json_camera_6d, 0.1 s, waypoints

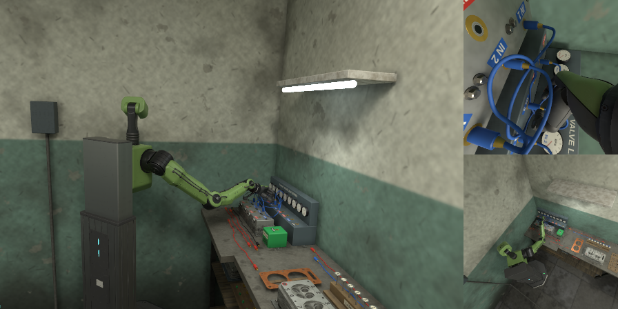R 270 288 1895, 81 58 -10, 25 -19 95, 14, tips 17 26 107, 17 68 108, 7 43 74, -10 40 66. Base. Camera 1513, 5 -99 -16
{"arm": {"position": [0.270, 0.288, 1.895], "rotation": [-0.532, 0.794, 0.294, 0.246, -0.188, 0.951], "gripper": 0.014, "thumb": [0.017, 0.026, 0.107], "index": [0.017, 0.068, 0.108], "middle": [0.007, 0.043, 0.074], "ring": [-0.010, 0.040, 0.066]}, "base": [0.000, 0.000, 0.000]}

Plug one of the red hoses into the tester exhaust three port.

{"arm": {"position": [0.268, 0.287, 1.895], "rotation": [-0.530, 0.793, 0.300, 0.251, -0.191, 0.949], "gripper": 0.014, "thumb": [0.018, 0.026, 0.106], "index": [0.017, 0.068, 0.108], "middle": [0.007, 0.043, 0.074], "ring": [-0.010, 0.040, 0.066]}, "base": [0.000, 0.000, 0.000]}
